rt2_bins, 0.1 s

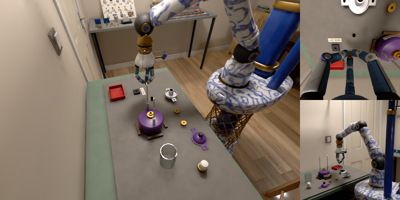R 538 -165 143, 1 -1 -100, 69 72 0, 8, tips 0 -12 146, 9 5 147, -12 6 146. Base. Camera 804 342 567, -35 -62 -70, -86 51 -2

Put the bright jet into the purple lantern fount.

0 127 143 139 128 128 128 255 128 128 128 128 128 128 128 128 128 128 128 128
